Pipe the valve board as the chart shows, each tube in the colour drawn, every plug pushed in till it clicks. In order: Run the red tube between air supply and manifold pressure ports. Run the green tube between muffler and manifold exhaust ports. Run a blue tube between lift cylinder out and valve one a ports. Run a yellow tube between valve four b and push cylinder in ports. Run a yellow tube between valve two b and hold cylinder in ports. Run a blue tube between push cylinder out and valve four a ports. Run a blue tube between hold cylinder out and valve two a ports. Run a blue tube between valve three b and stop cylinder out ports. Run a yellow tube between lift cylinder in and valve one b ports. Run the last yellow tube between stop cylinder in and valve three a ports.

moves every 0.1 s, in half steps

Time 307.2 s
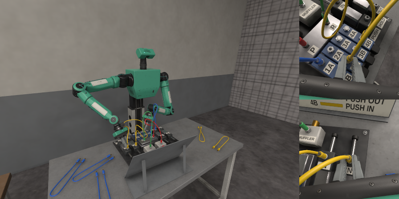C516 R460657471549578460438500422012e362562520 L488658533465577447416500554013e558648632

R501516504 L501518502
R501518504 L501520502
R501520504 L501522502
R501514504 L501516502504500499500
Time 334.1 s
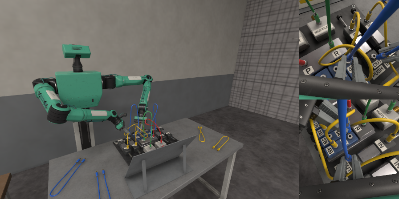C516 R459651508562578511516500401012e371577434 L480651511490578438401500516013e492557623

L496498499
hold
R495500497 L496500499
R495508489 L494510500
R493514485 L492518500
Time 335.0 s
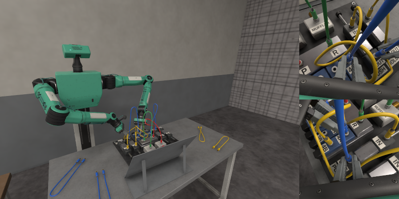C516 R458656505562578511516500401012e369579433 L479655511491578438401500515013e494558620

R498506501 L496510501
hold
hold
L496498501
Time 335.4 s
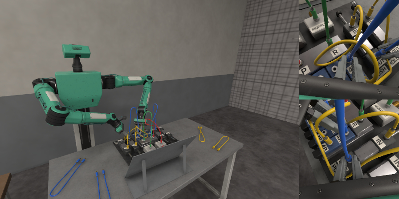C516 R458656505562578511516501401012e369580433 L479656511491578438401500515013e494558619

L496480499
L496472499
L496474501
L496484501
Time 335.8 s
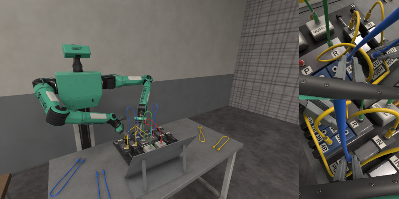C516 R458656505562578511516500401012e369580433 L479651511490578438401500515013e493558622

hold
hold
hold
hold
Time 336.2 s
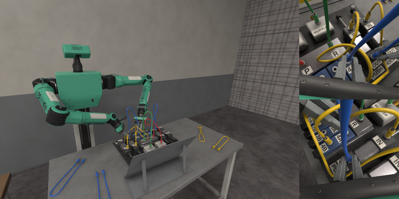C516 R458656505562578511516501401012e369580433 L479651511490578438401500516013e492558622

L498508501
L498516501
L498518501
L497514499
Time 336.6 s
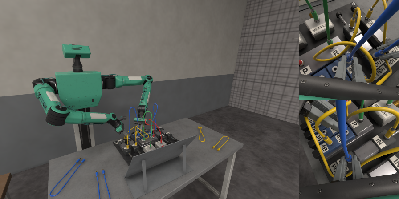C516 R458656505562578511516501401012e369580433 L479655511490578438401500516013e493558621

L496512499
L496512501
hold
hold
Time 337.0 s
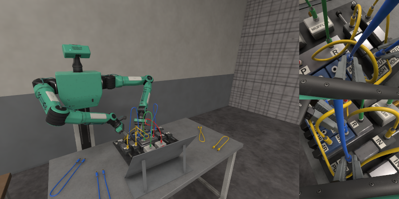C516 R458656505562578511516500401012e369580433 L479656511490578438401500515013e494558619

hold
R498504501 L498508501
R498508501 L498514501
R498514501 L498516501
R498518501 L498516501
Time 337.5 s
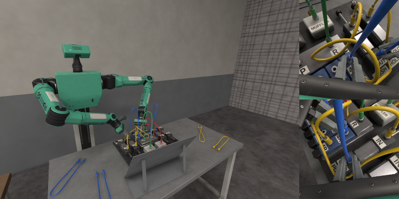C516 R458657505563577510516500401012e369581433 L479657511491578438401500515013e495559618

R498520501 L498518501501500502500
R498520501 L498520501
hold
hold
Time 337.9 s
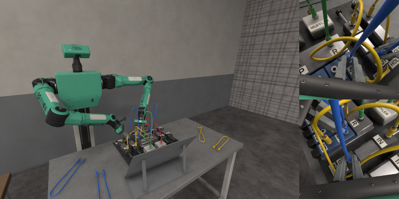C516 R458658505563577511516500401012e368582434 L479659511490577437401500515013e495559618

hold
R498508501 L496508501
R498502501 L496504501
R498498501 L496500501
R498496501 L496496501
